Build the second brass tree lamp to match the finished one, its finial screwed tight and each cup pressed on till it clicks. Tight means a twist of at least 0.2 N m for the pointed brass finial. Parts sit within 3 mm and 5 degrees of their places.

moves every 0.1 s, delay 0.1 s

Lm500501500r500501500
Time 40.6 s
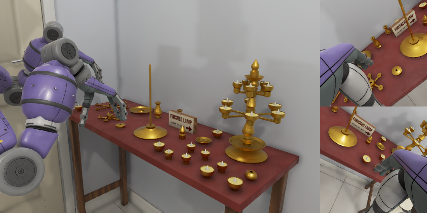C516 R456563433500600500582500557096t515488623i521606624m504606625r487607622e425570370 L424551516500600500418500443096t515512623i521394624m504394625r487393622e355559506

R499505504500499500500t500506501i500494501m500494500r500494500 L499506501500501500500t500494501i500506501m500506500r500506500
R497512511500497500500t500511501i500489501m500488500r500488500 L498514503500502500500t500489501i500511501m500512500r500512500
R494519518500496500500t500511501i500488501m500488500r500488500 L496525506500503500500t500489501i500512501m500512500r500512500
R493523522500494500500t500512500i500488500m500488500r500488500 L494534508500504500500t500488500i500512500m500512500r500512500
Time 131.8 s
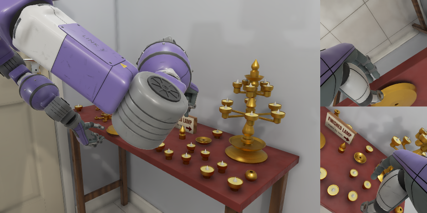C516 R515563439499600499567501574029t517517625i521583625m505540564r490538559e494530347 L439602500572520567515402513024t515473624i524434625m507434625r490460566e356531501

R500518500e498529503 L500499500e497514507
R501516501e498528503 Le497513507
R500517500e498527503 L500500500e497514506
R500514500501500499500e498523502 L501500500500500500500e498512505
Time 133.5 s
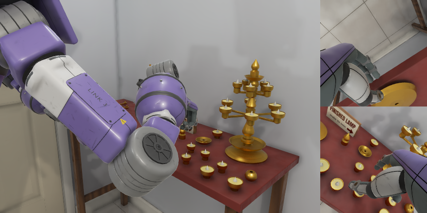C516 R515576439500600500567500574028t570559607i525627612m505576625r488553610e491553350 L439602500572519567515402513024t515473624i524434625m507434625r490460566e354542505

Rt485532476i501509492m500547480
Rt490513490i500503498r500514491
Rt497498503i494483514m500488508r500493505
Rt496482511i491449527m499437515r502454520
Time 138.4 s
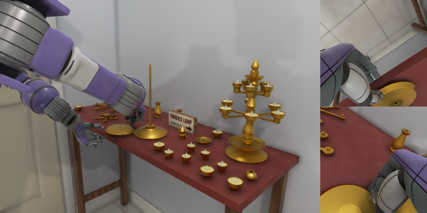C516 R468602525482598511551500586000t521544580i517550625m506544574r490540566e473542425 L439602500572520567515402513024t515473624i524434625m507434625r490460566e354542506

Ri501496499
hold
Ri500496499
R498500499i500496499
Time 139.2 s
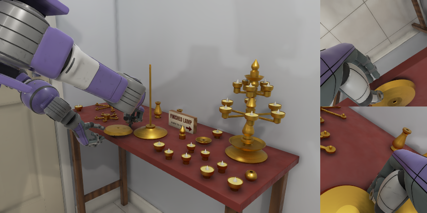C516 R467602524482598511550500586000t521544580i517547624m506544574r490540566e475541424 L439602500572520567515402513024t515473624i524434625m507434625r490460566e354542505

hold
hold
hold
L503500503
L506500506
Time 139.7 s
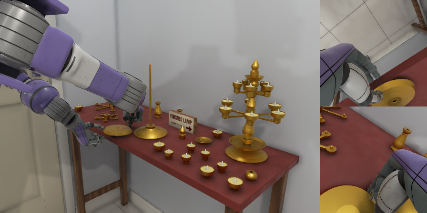C516 R467602524482598511550500586000t521544580i517548624m506544574r490540566e475540424 L439602500572520567515402513024t515473624i524434625m507434625r490460566e354542505

L507500507
L506500506499500500500
L504498504
L502496502
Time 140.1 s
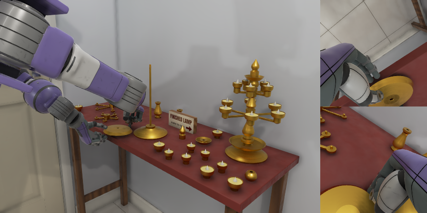C516 R467602524482598511550500586000t521544580i517548624m506544574r490540566e475540424 L442602503572520566515402514024t515473624i524434625m507434625r490460566e355541506

L500495500
L500494500
L501494500
L501493501
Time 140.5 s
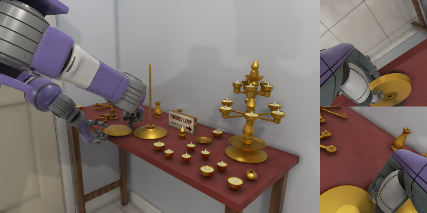C516 R467602524482598511550500586000t521544580i517548624m506544574r490540566e475540424 L442600503572520566515402514025t515473624i524433625m507433626r490460566e355541507

Ri500499499 L501492502
L502492502
L503492502
L503491503i499502500m499502499
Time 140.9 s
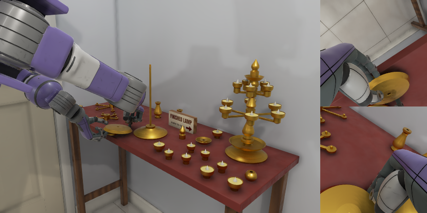C516 R467602524482598511550500586000t521544580i517547624m506544574r490540566e475540424 L443597503572520566515402514025t515473624i524433626m507433626r490460566e355539507

L502491503
L502493502
Li500502499
Li500502499
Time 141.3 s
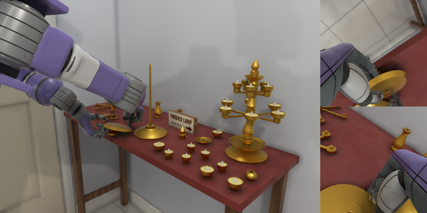C516 R467602524482598511550500586000t521544580i518546624m506544574r490540566e475540424 L444593504572520566515402514025t515473624i523433626m506433625r490460566e355538508

hold
Lm501502500
hold
Ri500502500 L501499501499500501500i500502500
L502499502
L502499502498500502500m500502499
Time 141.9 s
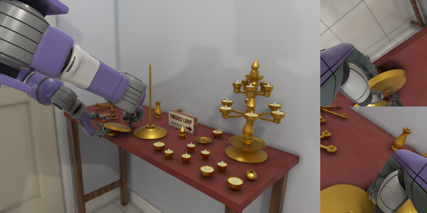C516 R466602524482598511550500586000t521544580i518545624m506544574r490540566e475540424 L444593504572521566515402514024t515473624i523434625m507433626r490460566e355538508

L502499502498500502500
Ri499502501 L503499502498500502500
Ri499503501 L503499502498500502500
L502499503498500502500
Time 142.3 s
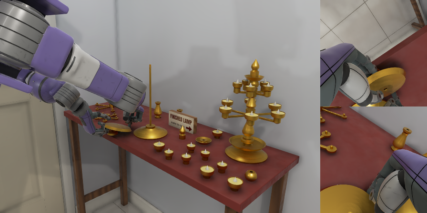C516 R467602524482598511550500586000t521544580i518546624m506544574r490540566e475540424 L445593505571524566518403517024t515473624i524434626m507434625r490460566e356537509

L502499503499500502500m499501500
L503499503499500502500m499500500
Ri500501500 L503499502498500502500
hold
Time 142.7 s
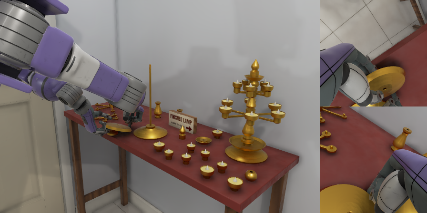C516 R466602524482598511550500586000t521544580i517547624m506544574r490540566e475540424 L446593507570529565521404519024t515473624i524434625m506434625r490460566e358536510

hold
Ri500502501 Li500501499
hold
Ri499503501 Lt500497500i500501500m501500500
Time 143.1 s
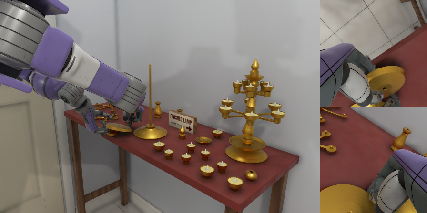C516 R467602524482598511550500586000t521544580i518547624m506544574r490540566e475540424 L446593507570530565522404520024t515473624i524434625m506434625r490460566e358536510

Ri499501500 Lt500495500i500499500
L500501500
L500502500t500496500
L500503500t500496500
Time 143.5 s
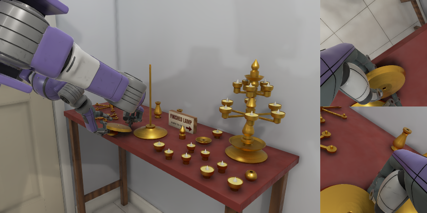C516 R466602524482598511550500586000t521544580i517548624m506544574r490540566e475540424 L446593507570530565522404520021t515468624i524432625m507433625r490460566e358536510

L499503499t500496500i500499500
Ri500499500 L499504499t500496500i500499500
Lt500496500
Ri500501500 L500503500t500496500
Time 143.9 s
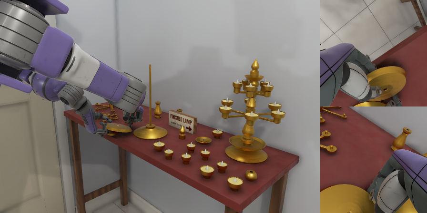C516 R466602524482598511550500586000t521544580i517548625m506544574r490540566e475540424 L446594506570530565522404520015t515464624i524431625m507436625r490460566e358536509

Ri500499500 Lt500496500
Ri500501500 Lt500496500
Ri500501500 Lt500496500
Lt500498499i500501500m499500500
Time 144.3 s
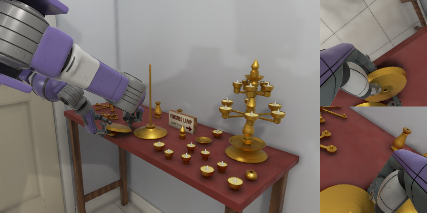C516 R466602524482598511550500586000t521544580i517548624m506544574r490540566e475540424 L446595506570530565522405520010t515459624i524431625m507437624r490460566e358536509

Ri500499500 Lt501488494i499507498m499505498r500500498
Ri500498500 Lt503477488i498513497m499511496r500500497
Ri500499500 Lt504472483i498516495m499516493
Ri500501500 L500499500t503477487r500500497
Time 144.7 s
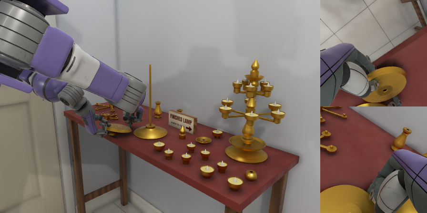C516 R466602524482598511550500586000t521544580i517547624m506544574r490540566e475540424 L446595506570530565522405520000t516450620i523437624m506438624r490460564e358537509

Lm500515493r500500497
hold
Lr500500497
hold
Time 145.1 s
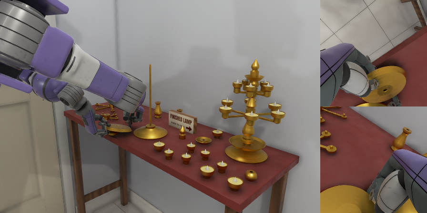C516 R467602524482598511550500586000t521544580i518546624m506544574r490540566e475540424 L446595506570530565522404520000t517450621i523437624m507438624r490460560e358537509

L500499500r500499497
Ri499503501 L500498500
hold
Lm498516493r500499498
Ri500501500
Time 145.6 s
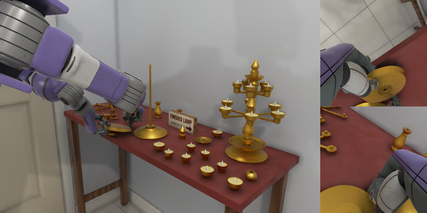C516 R467602524482598511550500586000t521544580i517547624m506544574r490540566e475540424 L446594506570530565522404520000t517450621i523437624m507438624r490459558e358536509

hold
Lr499499499
hold
R500500500
hold
Ri499503501
R501499501
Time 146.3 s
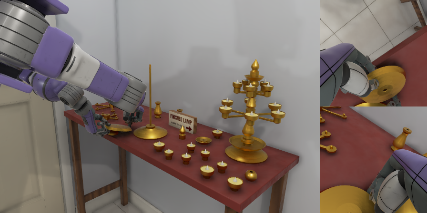C516 R467602524482598511550500586000t521544580i518546624m506544574r490540566e475540424 L446594506570530565522404520000t516450621i523437624m506438624r489457555e358536509

R502496502i499503501e503493502
R504487503i500501500e507486503 Lt502479488
R504479502e511485501
R501476493500497500500i500499500e516492492
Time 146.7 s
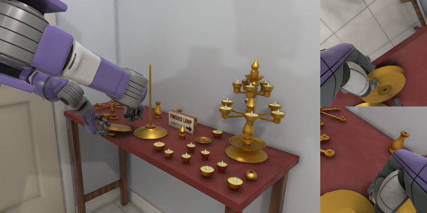C516 R468599525482598511550500586000t521544580i517548625m506544574r490540566e477537425 L446594506570530565522404520000t516450621i523437624m506438624r489457555e358536509

R498476482499493499500i500499500e522497483
R497478468499489498500e530497473
R495482457499486497500e535496466
R498484451498484497500e535493462 L500499500
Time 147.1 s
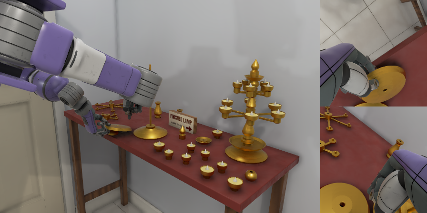C516 R467589515483598508540499592000t521544580i517548624m506544574r490540566e486535418 L446595506570530565522404520000t516450621i523437624m506438624r489457555e358536509

R502485449498484497500e533490460
R509486451498484497500i500501500
R516487451498483496500
R523489454499483497500i500501500
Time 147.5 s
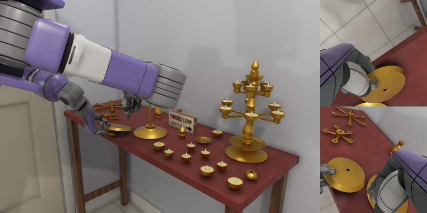C516 R469583493488599503517499598000t521544580i517547624m506544574r490540566e500531401 L446594507570530565522404520000t516450621i523437624m506439624r489457555e358536509

R529491458499484497500
R534493460499484497500i500502501e516480458
R536494461499484497500e513479459
R537494462500484496500
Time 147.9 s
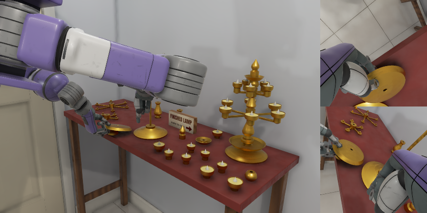C516 R484579473493600500491500600000t521544580i518547624m506544574r490540566e510522378 L446594507570530565522404520000t516450621i523437624m506439624r489457555e358536509

R537494462500484496500 Lt501480488m500515492
R532494464500485497500
R528493465500487498500
R520495473500490498500
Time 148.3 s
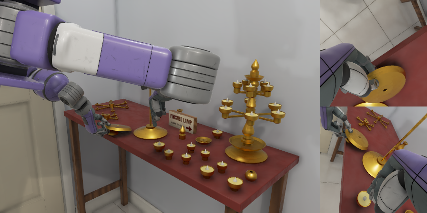C516 R497576460498600500471500596000t521544580i518548625m506544574r490540566e512518366 L446594506570530565522404520000t516450621i523437624m507439624r489457555e358536509

R514497482500493498500
R507499491
R502500497500499500500
hold
